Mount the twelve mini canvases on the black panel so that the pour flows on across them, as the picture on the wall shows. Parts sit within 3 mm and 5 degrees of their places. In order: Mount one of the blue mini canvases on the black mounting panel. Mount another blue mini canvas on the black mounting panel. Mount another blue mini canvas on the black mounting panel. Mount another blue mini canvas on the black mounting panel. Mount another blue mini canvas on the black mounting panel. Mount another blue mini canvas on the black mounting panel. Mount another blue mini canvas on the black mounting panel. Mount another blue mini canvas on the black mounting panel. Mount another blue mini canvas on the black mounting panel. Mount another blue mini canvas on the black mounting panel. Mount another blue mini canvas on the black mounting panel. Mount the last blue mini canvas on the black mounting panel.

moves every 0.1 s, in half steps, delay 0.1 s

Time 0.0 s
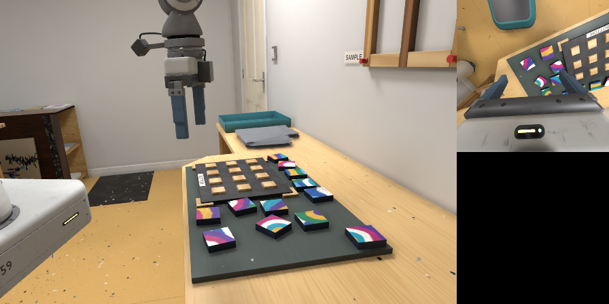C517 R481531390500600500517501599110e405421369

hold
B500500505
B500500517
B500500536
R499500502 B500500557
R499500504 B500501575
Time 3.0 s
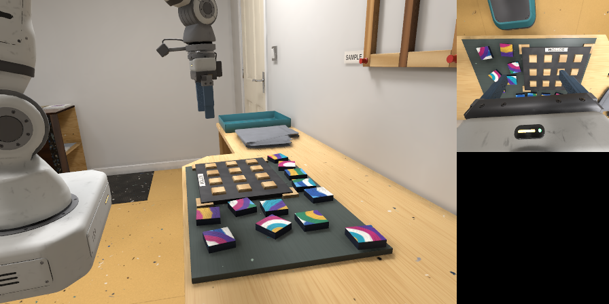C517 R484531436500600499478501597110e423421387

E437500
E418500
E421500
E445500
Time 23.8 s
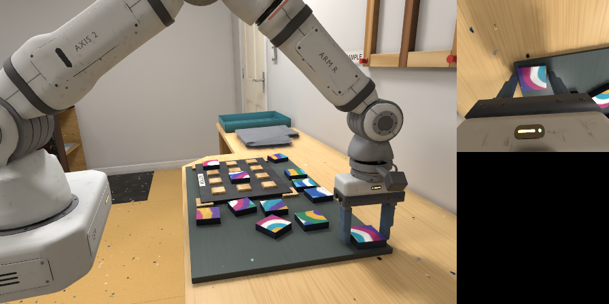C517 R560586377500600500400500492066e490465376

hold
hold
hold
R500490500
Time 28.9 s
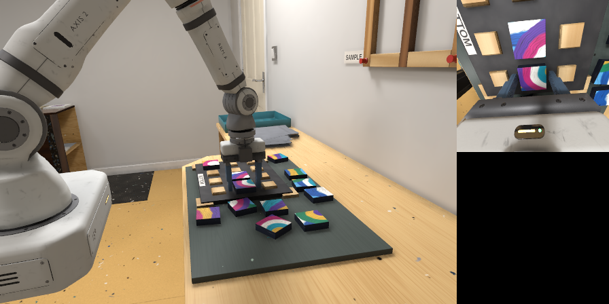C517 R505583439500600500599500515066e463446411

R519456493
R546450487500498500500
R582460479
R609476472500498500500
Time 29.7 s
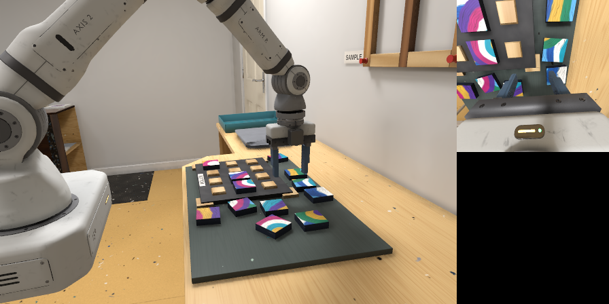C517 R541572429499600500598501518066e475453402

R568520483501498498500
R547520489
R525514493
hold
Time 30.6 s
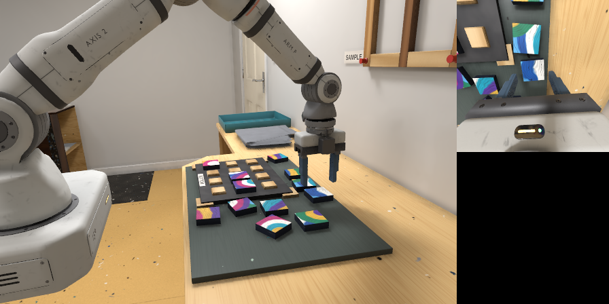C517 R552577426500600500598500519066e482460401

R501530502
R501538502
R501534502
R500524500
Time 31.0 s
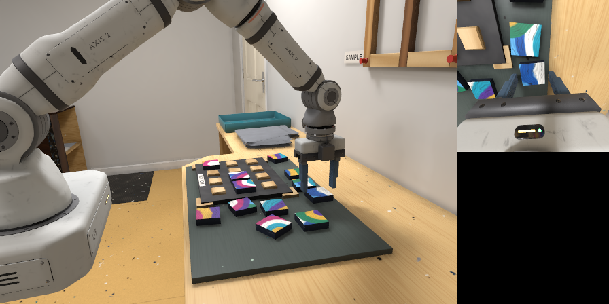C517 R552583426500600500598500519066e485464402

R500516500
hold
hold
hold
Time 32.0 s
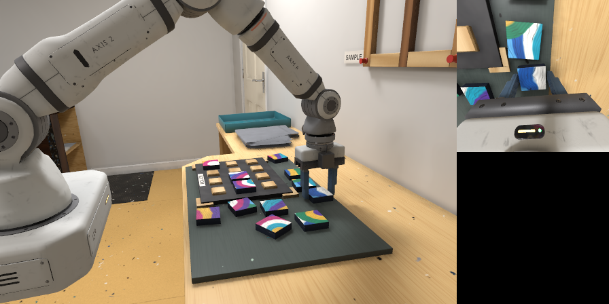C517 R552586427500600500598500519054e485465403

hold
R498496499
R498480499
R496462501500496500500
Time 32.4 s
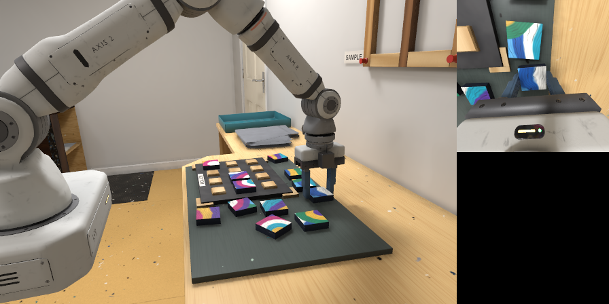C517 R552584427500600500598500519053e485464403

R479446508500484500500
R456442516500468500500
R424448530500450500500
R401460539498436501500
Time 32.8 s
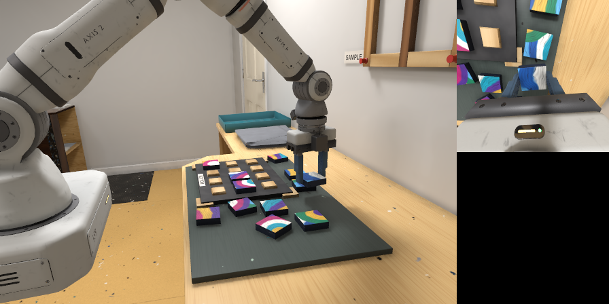C517 R545574429501600500594499535053e479457402

R386474545498430501500
R382486546499430502500
R382496546502430501500
R382502546500430500500
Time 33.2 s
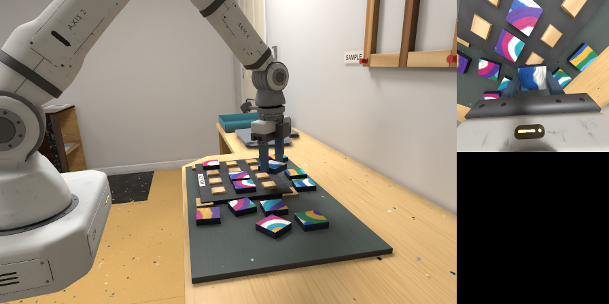C517 R518569440501600500559500581053e462443407

R382508546499432502500
R386514545499432502500
R401522539499434502500
R417524534500438500500
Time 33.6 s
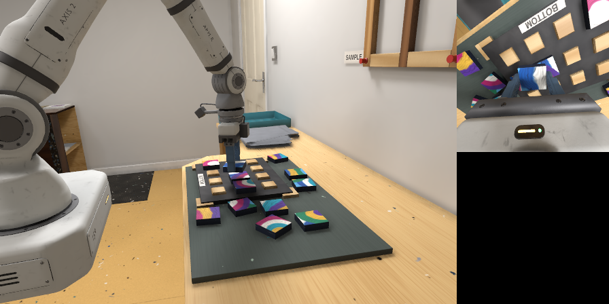C517 R494572450501600499512501599053e451439413

R443524523500452500500
R462522514499468502500
R481514507499484502500
R495504503500494500500
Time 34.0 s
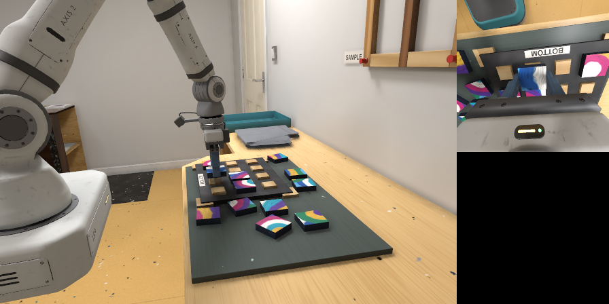C517 R486576454500600499486501599053e449440417

hold
hold
R500500500
hold
R498506499
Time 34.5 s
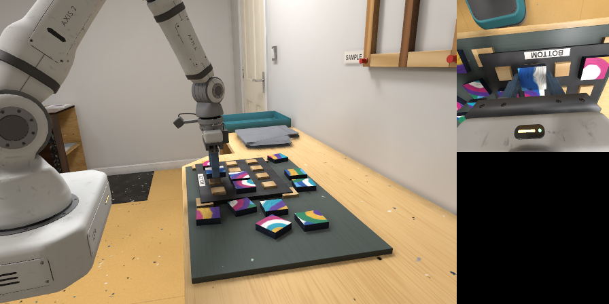C517 R485577454500600499485501599053e449440417

R498516499
R499524498500502500500
R501524498
R500518500
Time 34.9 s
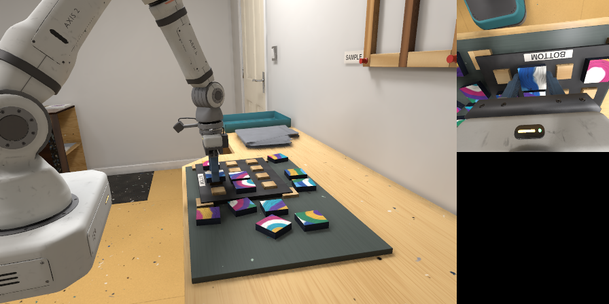C517 R485580453500600499486501599053e450441419

R499514502
R500510500
hold
R500504500500500500500
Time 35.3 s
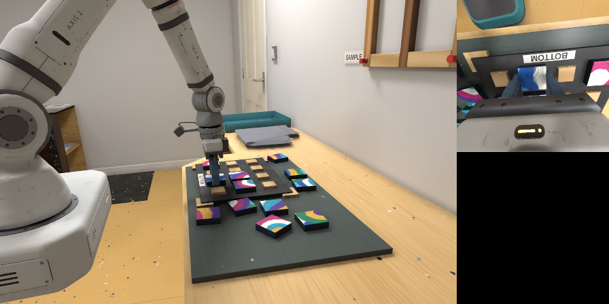C517 R485582454500600500486500599053e451443420

hold
hold
R500500500
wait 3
R500500500500500500513
hold
hold
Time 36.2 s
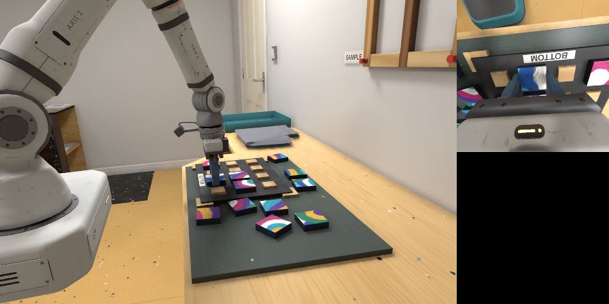C517 R485583454500600500486500599059e451443420

hold
R500492500
R500476500
R504462493
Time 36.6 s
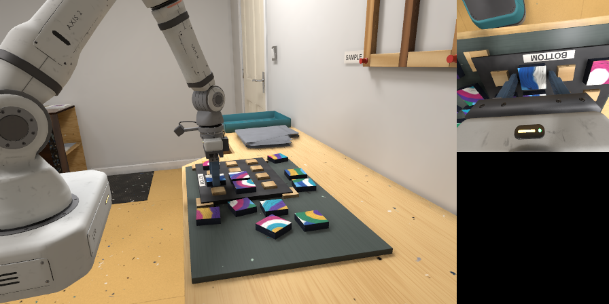C517 R485580454500600500486500599066e450442419

R520452477
R538454457
R559464436
R572478421
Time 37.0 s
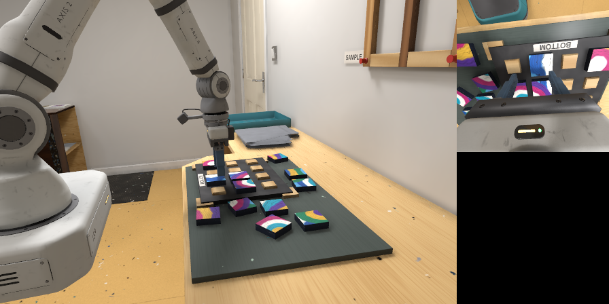C517 R493571445500600500486500599066e450437410

R578492413
R579502411
R578508413
R575514418
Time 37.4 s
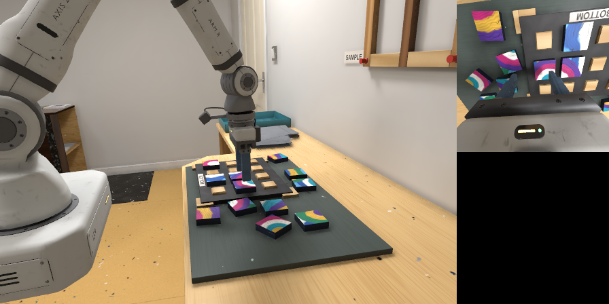C517 R509571426500600500486500599066e458438400

R565520430
R550522444
R535522460
R521518477
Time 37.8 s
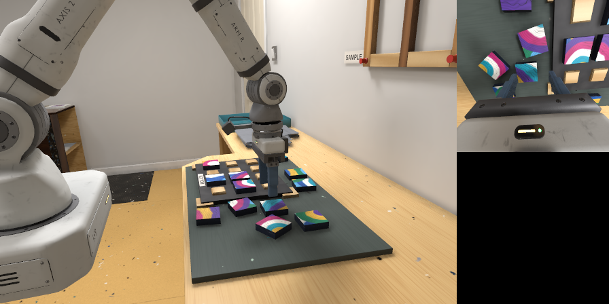C517 R520575414500600500486500599066e465441396

R509508490
hold
hold
R499500502500502500500
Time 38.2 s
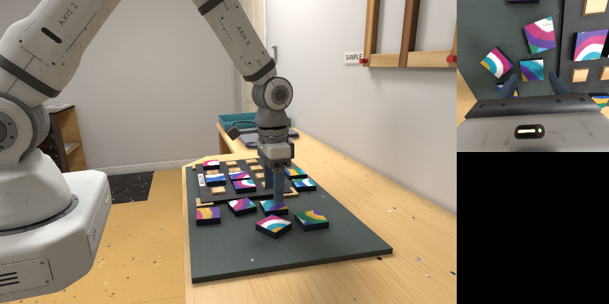C517 R521576412500600500486500599066e468443395

hold
R500500500
R499506498
R497520497
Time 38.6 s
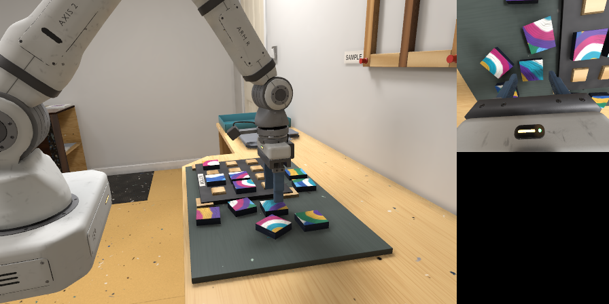C517 R521577412500600500487500599066e468443395

R497532497
R499536498
R501532498
R500522500
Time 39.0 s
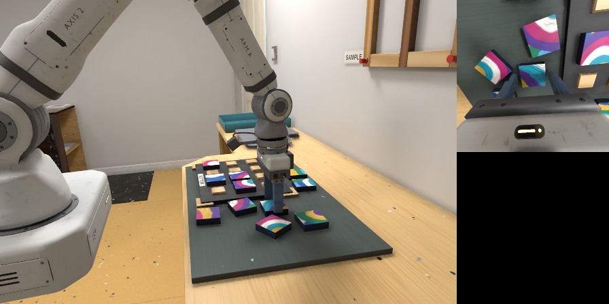C517 R521583412500600500487500599066e471446396

R500512500
R500504500
hold
hold
R500500500500500500479
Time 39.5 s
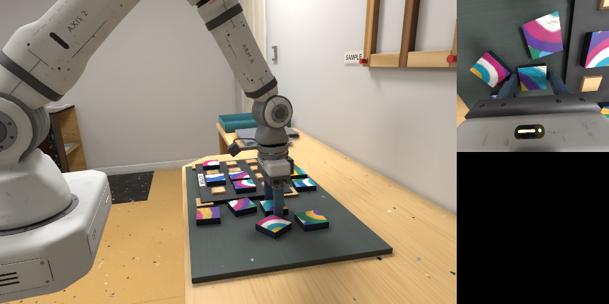C517 R521586412500600500487500599066e473448396

hold
hold
hold
hold
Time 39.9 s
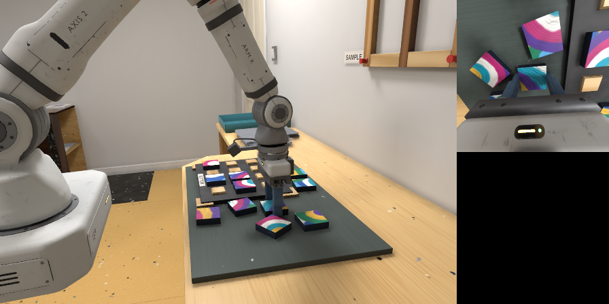C517 R521586412500600500487500599053e473448396

hold
R500492500
R498474499
R497460503500494500500
R495458509500478500500
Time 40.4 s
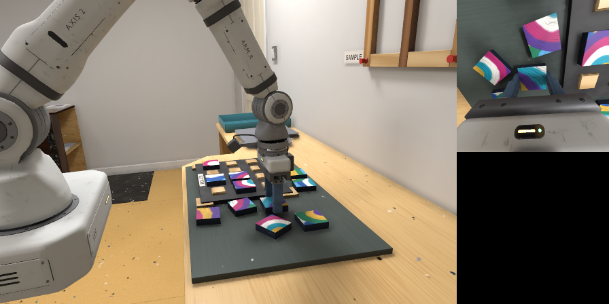C517 R521582412500600500486500599053e472447396

R492462519500458500500
R488466532500438500500
R484468545500426500500
R482476553500422500500
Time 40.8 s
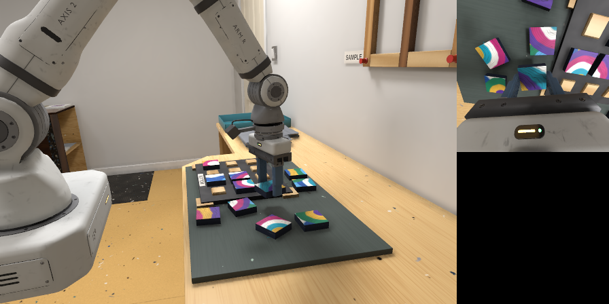C517 R519574417500600500452500588053e466442396

R480482554500422500500
R479486556500422500500
R479488556500424500500
R481492557500424500500
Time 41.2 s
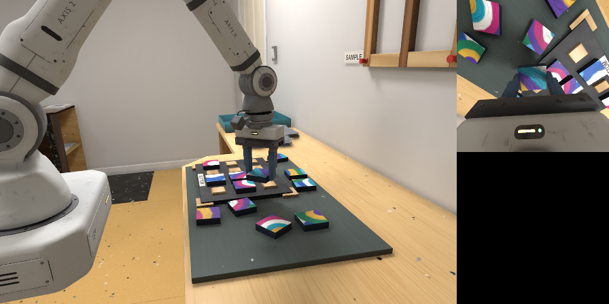C517 R515571429500600500412500547053e461440401

R480496559500422500500
R478498558500422500500
R478498558500422500500
R479500556500422500500
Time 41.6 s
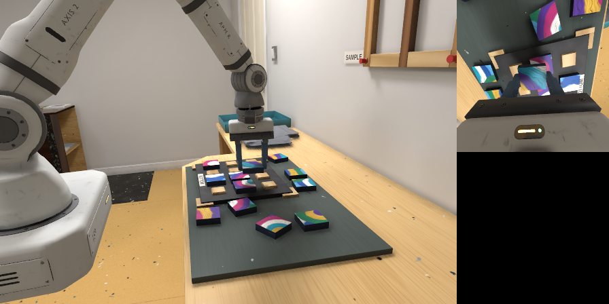C517 R511570442500600500400500491053e459441407

R479502556500422500500
R480502559500422500500
R478504558500422500500
R479508556502422501500
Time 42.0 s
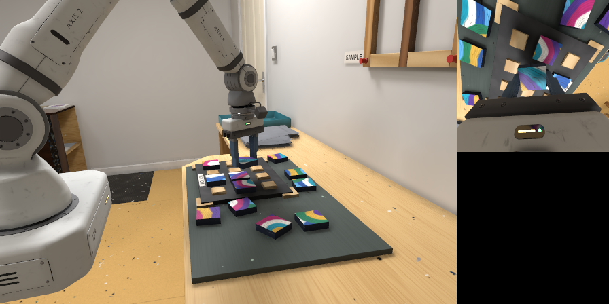C517 R506570456500600499427500432053e456443416

R479510556502422501500
R481512557500424500500
R482516553500424500500
R484516545500426500500
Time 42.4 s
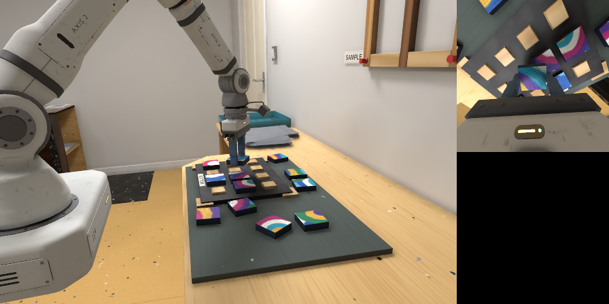C517 R502573468500600499475499403053e455447423

R488516534500436500500
R491514524502452499500
R494510513502468499500
R498504506500484500500
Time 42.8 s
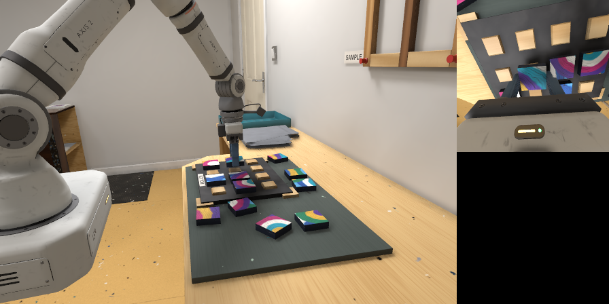C517 R500576473501600500513500401053e455450426

hold
R500500500
hold
hold
R500512500
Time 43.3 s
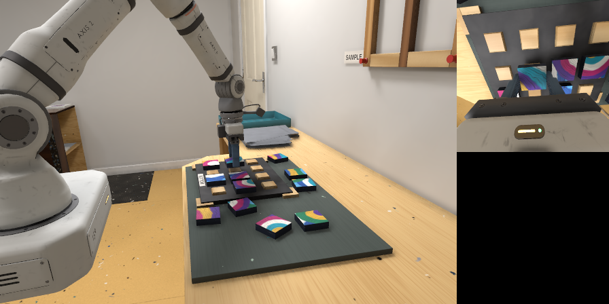C517 R500577473500600500515500401053e455450427

R502522501
R502524501
R500520500
R500516500
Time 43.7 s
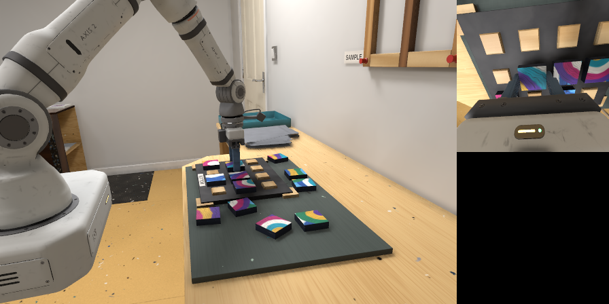C517 R500581473500600500515499401053e457452428

R500514500
hold
hold
hold
R500500500500500500510
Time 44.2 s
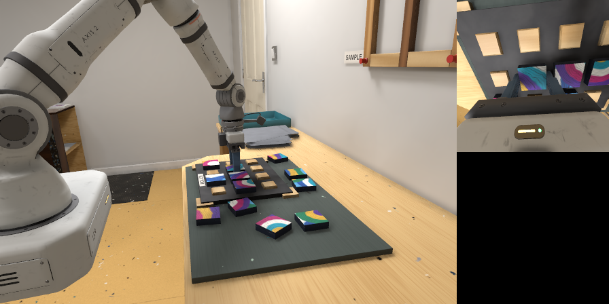C517 R500583473500600500515500401053e458454429

R500500500500500500507
hold
hold
R500490500
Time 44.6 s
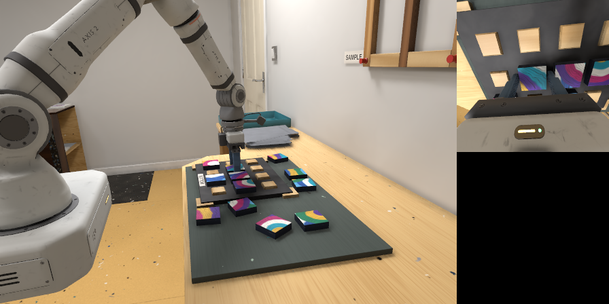C517 R500583474500600500515500401060e458454429

R500472500
R509456492
R529448481500502500500
R555454464500504500500
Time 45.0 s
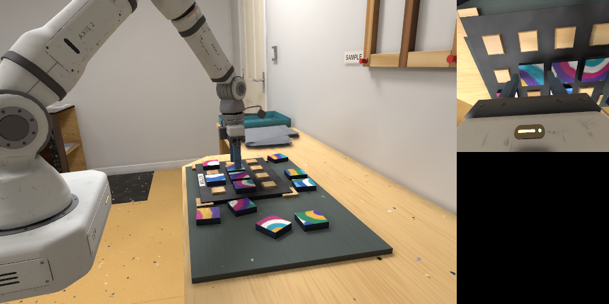C517 R503575472500600500514500401060e456450425

R578468448500506500500
R593484440500506500500
R598494438500508500500
R601502436500508500500
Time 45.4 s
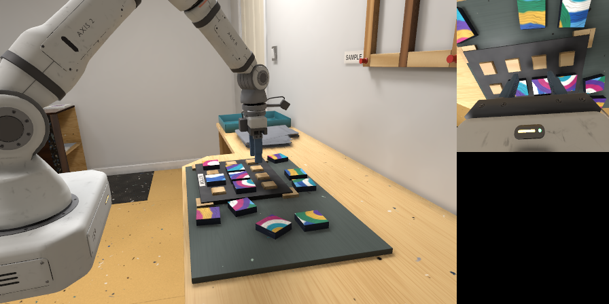C517 R521571460500600500510500400060e464451418

R601510436500506500500
R591516440498506499500
R578520450499506498500
R557520463501506498500
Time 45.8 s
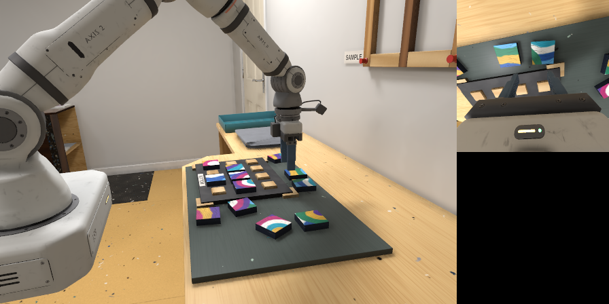C517 R541574447500600499505499400060e475458412

R541522475
R524518484500502500500
hold
hold
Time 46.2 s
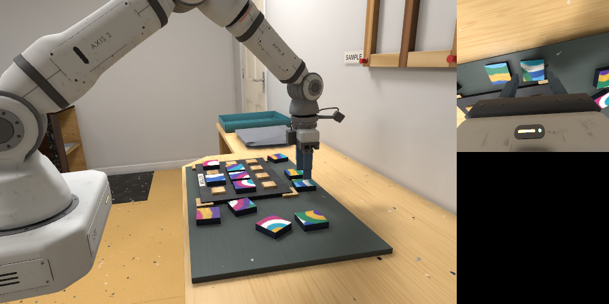C517 R547577443500600500503500400060e479462410

hold
hold
R502514501
R504528501
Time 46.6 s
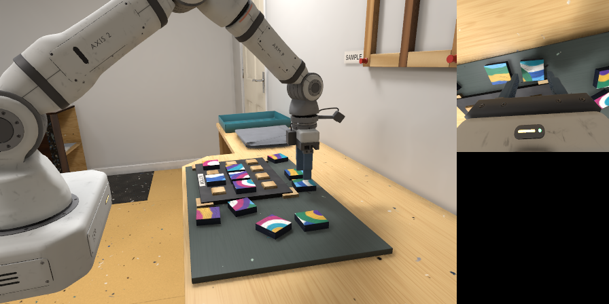C517 R547578443500600500503500400060e480463410

R504536501
R502532501
R498524499
R500516500
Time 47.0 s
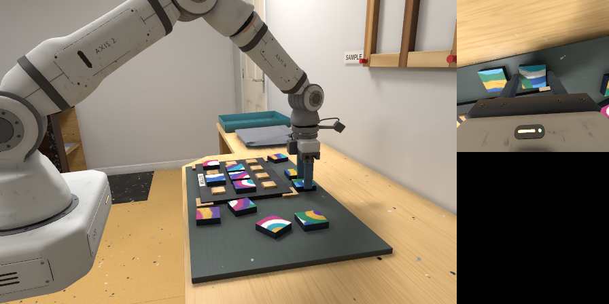C517 R547584443500600500503500400060e482466411

hold
R500502500
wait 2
R498500499500498500485
hold
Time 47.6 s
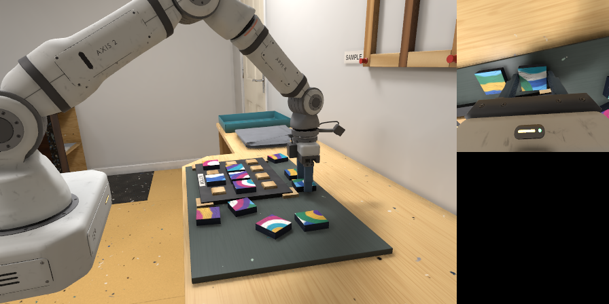C517 R547586443500600500503500400060e483467412

hold
hold
hold
hold
